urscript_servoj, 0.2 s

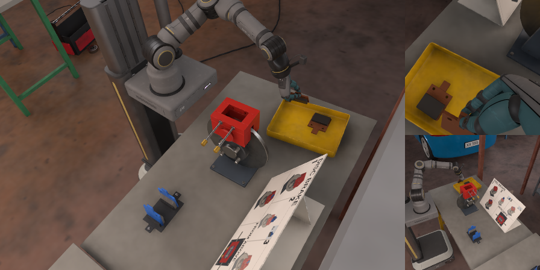R joints -75 63 -82 97 76 64 74, 540 204 159, 30 68 -67, 13 -73 -67, 0, tips 11 33 104, 17 45 106, 3 46 105. Torso joints 539. Base. Camera 894 -592 993, -48 42 -77, 76 64 -12
servoj([-1.3070, 1.1045, -1.4293, 1.6860, 1.3336, 1.1193, 1.2983])
rq_move(255)
set_thumb([0.011, 0.033, 0.104])
set_index([0.017, 0.045, 0.106])
set_middle([0.003, 0.046, 0.105])
set_torso([0.539])
set_base([0.000, 0.000, 0.0000])

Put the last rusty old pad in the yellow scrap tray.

servoj([-1.2779, 1.1366, -1.3502, 1.6772, 1.4212, 1.0702, 1.2730])
set_thumb([0.016, 0.052, 0.096])
set_index([0.016, 0.031, 0.101])
set_middle([0.004, 0.040, 0.102])
set_base([0.000, 0.000, -0.0006])
